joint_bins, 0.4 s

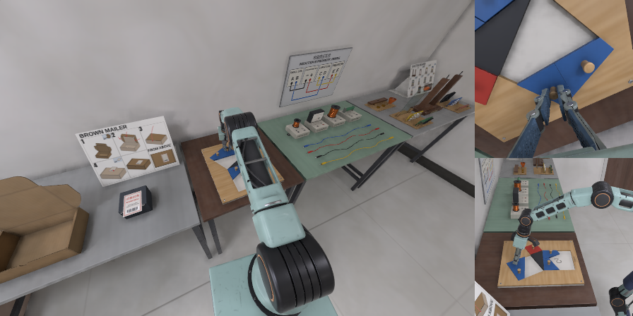R joints 0 74 -5 47 4 47 4, 765 -30 35, 22 -3 -97, 12 99 0, 16. Torso joints 383. Base. Camera -3 114 752, 67 -18 -72, -26 -96 0

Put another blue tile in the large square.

128 109 128 148 128 126 127 0 128 128 128 128
